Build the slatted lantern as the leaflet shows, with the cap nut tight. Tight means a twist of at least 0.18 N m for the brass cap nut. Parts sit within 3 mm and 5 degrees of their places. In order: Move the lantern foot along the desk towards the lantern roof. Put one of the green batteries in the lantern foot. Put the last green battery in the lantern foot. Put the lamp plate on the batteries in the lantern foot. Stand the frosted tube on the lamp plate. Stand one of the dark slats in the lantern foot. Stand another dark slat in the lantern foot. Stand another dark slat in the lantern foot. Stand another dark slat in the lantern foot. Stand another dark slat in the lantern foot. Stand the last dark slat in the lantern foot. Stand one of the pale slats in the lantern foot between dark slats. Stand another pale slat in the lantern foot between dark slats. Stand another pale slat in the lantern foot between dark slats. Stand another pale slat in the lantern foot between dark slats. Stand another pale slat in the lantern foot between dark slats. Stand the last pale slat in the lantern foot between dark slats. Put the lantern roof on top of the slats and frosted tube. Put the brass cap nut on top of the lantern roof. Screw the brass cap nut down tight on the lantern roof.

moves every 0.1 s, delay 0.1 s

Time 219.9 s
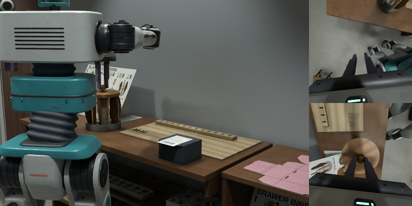C511 R437572707499600501421500439028e494511657 L346546664500600500592500460030e281499632

R501502500499500499500
hold
hold
R501502500500525500500
R500502500500549500500
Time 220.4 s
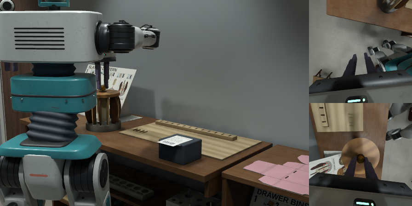C511 R437572707500600500418500443028e493511657 L346546664500600500592500460030e281499632

R500502500500558500500e500501500
R500502500500559500500
R500502500500559500500
R500502500500559500500e500502500
R500502500500559500500
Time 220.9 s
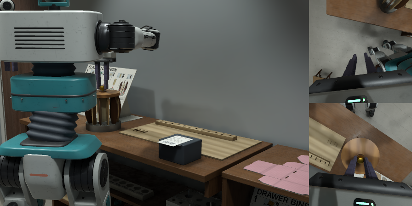C511 R437572707500600500411500546028e493512657 L346546664500600500592500460030e281499632

R500501500500559500500
R500501500500559500500e500501500
R500501500500558500500
R501501500500558500500
R501501500500558500500e500502500
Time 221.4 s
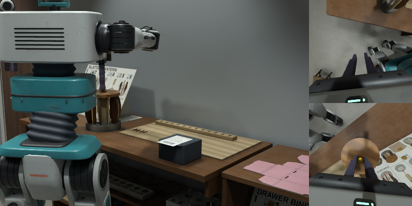C511 R437572707500600500502500600028e493513657 L346546664500600500592500460030e281500632

R501501500500558500500
R501501500500558500500
R501501500500558500500e500501500
R501501500500559500500
R501501500500559500500
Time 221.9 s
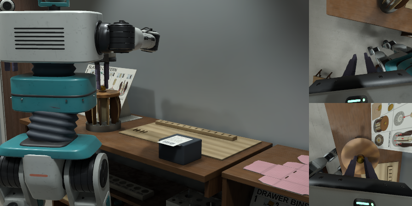C511 R437572707500600500590500543028e493514657 L346546664500600500592500460030e281499632

R501501500500558500500
R501501500500558500500e500502500
R501501500500558500500
R501501500500558500500
R501501500500558500500e500502500
